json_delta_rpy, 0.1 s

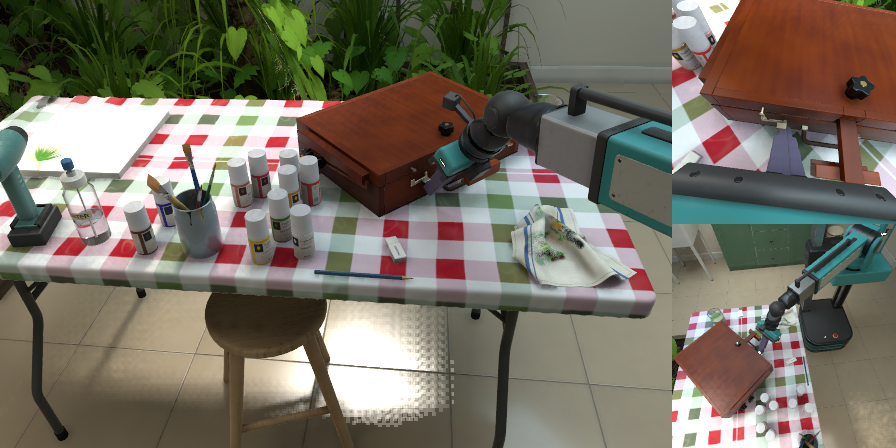R 495 -605 35, 38 -43 -82, -74 -67 0, 0. Camera 539 325 665, 13 -78 -61, -99 -13 -5

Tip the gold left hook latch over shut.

{"arm": {"position": {"x": 0.9, "y": 1.2, "z": 8.4}}}
